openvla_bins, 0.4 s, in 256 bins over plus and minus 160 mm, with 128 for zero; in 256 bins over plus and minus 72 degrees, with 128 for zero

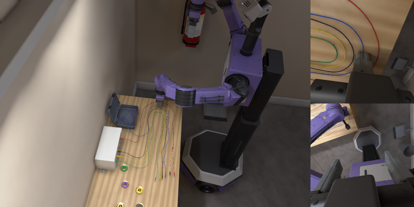R 191 -381 1414, -5 65 76, 24 -73 64, 94. L 27 9 1741, -5 65 76, 11 -75 65, 1. Base. Camera 1333, 5 -65 -76

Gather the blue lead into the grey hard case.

128 128 128 128 128 128 255 128 122 104 128 128 128 0 128 128 128
